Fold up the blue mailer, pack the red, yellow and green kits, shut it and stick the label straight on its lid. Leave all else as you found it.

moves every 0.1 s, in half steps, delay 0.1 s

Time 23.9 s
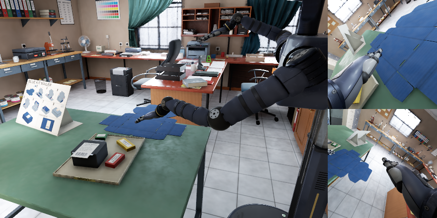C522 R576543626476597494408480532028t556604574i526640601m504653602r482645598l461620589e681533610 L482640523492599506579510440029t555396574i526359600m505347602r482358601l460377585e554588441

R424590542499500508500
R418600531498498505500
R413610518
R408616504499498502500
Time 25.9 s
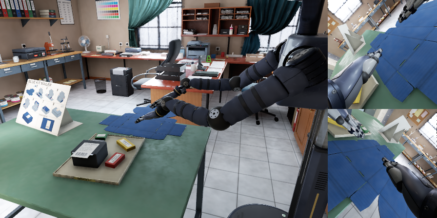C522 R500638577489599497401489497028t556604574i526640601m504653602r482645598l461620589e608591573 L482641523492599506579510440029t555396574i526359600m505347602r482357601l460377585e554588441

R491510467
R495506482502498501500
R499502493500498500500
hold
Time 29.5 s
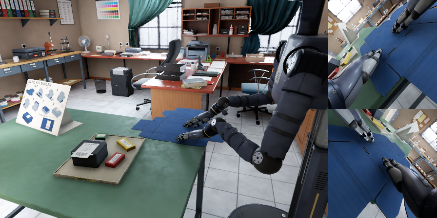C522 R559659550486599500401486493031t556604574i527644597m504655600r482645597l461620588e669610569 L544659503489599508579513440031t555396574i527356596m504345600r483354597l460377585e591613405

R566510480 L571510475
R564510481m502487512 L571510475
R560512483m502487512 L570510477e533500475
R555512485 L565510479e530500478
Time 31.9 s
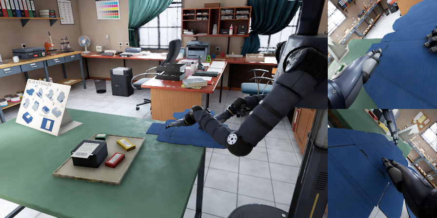C522 R578658544486599500401486493029t556604574i527643597m505652603r482645598l461621588e686606567 L517651523495600507560508420030t555396574i527357597m504347602r483355598l460377585e564601426

Rm499489510l500502497 L400520556500516500500
L420522545502512501500
Rm499490510 L444526532501508503500
L469530515
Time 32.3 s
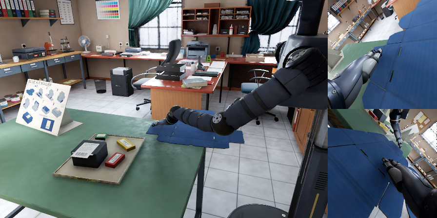C522 R578658544486599500401486493029t556604574i527643597m505652603r482645598l461621588e686606567 L500655532496600507552508415030t555396574i527357597m504347602r483355598l460377585e557591444

L490528502
R508508501m499488511 L501522487
Rm499489511 L505516474500496500500
R509508504 L509512456499492497500m499503504
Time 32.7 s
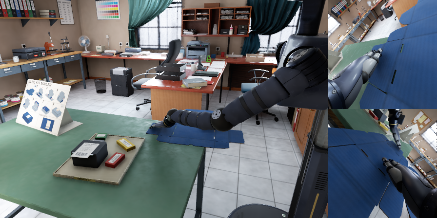C522 R579658544486599500401487493029t556604574i527643597m505653603r482645598l461621588e686606567 L499658531494599509552510415031t555396574i527356596m505344598r483355597l460377585e558592444

R512508508m498489511 L513510438497488497500
R512508508m497489511 L519510423496486498500m499505506r499501501
R511508509 L526508418496486498500
R509510509m496490510 L532508416497486497500i500501501
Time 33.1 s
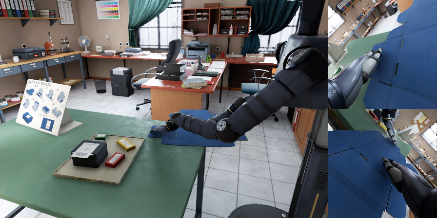C522 R580658545486599500401486492029t556604574i527643597m506652603r482645598l461621588e687604568 L503658517493599508559511420031t555396574i527356596m505344599r482355597l460377585e561598427

R507510508 L536510415497486497500m499506506
L542510416497484497500m498506507
Rm495490509 L549510417497484497500m498506507
L552510418495486496500
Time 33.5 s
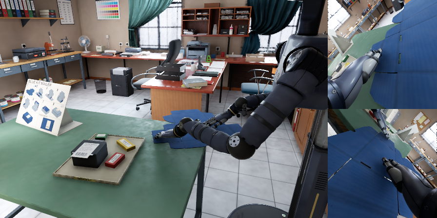C522 R581658546486599500401486492029t556604574i527643597m505653603r482645598l461621588e688604568 L511659501492599508566511426031t555396574i527357597m504345599r482355597l460377585e569603409

R499508502m496491509 L556510420495486496500m499507508e544506423
R497508501 L559510423495484496500m499508508
R496508498 L562510425497484497500m499508509
R495508496m497491508 L568510428495486496500m499508509
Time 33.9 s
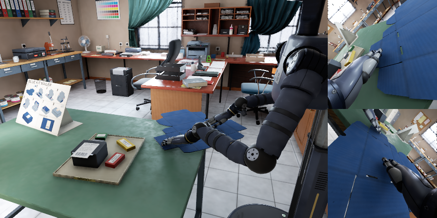C522 R580658546486599500401486493029t556604574i527643597m503653603r482645598l461621588e687604568 L522659486491599508573511433031t555396574i527357597m504345600r482355597l460377585e580604394

R492508494m498492508 L571510431495486496500m499509509
R491510491 L574508434496484494500m499509510
R490510489 L576510438496484494500m499509510
R488508488m499492508 L578510443495484496500m499510510
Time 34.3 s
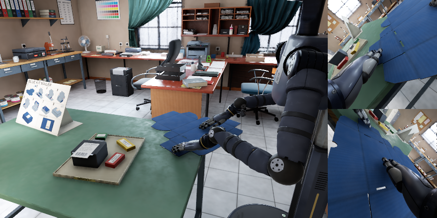C522 R578658544486599500401486493029t556604574i527643597m502653602r482645598l461621588e685606566 L537658473491599507580511441031t555396574i527357597m504345600r482355597l460377585e593603382

R487508485m500492508 L579510448497484497500m499510511
R485508484 L575510455498486495500m499511511e559486463
R486508483 L570510461496488494500
R489508486m501493507 L556508468496490494500m499511511
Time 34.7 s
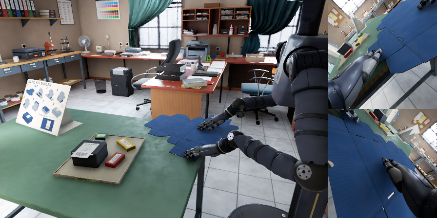C522 R575658541486599500401486493029t556604574i527643597m503652603r482645598l461621588e682609564 L552659464490599506585512448030t555396574i527357597m504345600r482355597l460377585e607601374

R492508490l499502497 L541510477496492494500m499511512
L524510487
R499508497m501494507 L512508492m499512512
Lm499513513
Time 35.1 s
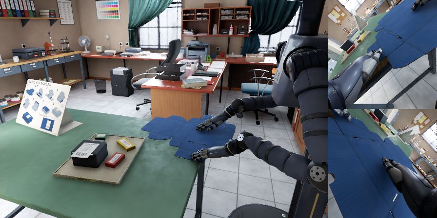C522 R573658539486599500401486493029t556604574i527643597m504653602r482645598l461621588e681610562 L557659461490599505586512451031t555396574i527357597m504345600r482355597l460377585e611600372

Rm501494507
Rm501493507
Lm500513512
Lm500513513
Rm501494506 L506510496
L506512496m500514513
R502508501
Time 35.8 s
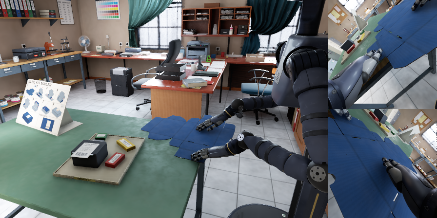C522 R573658539486599500401486493030t556604574i527643597m504653602r482645598l461621588e681610562 L557658461490599505586512451030t555396574i527357597m504345601r482355598l460377585e612600372

L510512498
R500506504 L514510502496496494500m500514514
R500506511m501493507 L521510507
R497506516 L526510510497496492500m501515514
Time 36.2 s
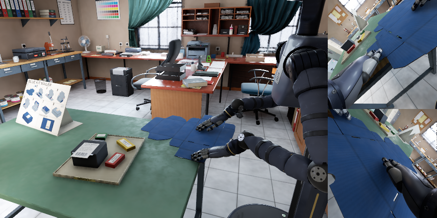C522 R573658540487599500401487493030t556604574i527643597m505653602r482645598l461621588e681610563 L558659462489599505587512452030t555396574i527357597m503346601r482355598l460377585e613601373

R496508518 L529510513497496492500m502515514
R496508518m497494507 L528510515m503515514
R500508515m496493507 L524512511497498492500m504514514
R500508511m496494507 L517512506
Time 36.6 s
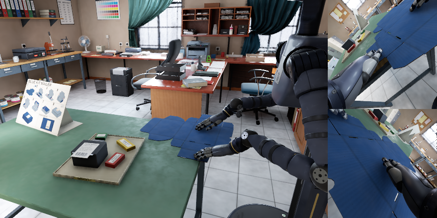C522 R572658543487599500401487493030t556604574i527643597m508654602r482645598l461621588e680609566 L562658465489599505588512454030t555396574i527357597m500347601r482355598l460377585e617603376

Rm495493507 L512512503m506515514
Rm494493507
Lm507516515
Rm494493507 Lm507515515
